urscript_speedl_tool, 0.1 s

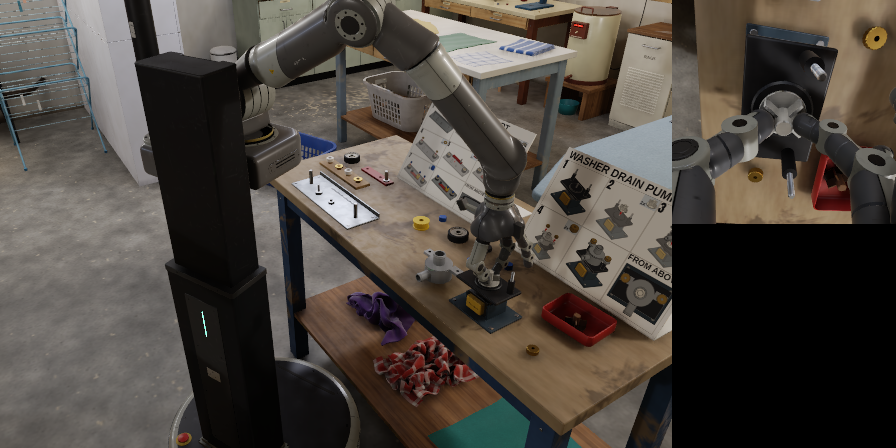R 329 754 1041, 3 100 3, 79 -4 61, 15, tips 0 -21 175, 30 95 177, 0 18 178, -30 94 177. Base. Camera 866, -1 51 86, 100 2 0

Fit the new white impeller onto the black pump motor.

speedl(in_tool([0.017, 0.005, -0.119, 0.00, 0.00, 0.04]), a=5)
rq_move(188)
set_thumb([0.000, -0.051, 0.000])
set_index([0.000, 0.086, -0.046])
set_middle([0.000, 0.053, 0.000])
set_ring([0.000, 0.100, -0.060])
set_base([0.000, 0.000, 0.00])
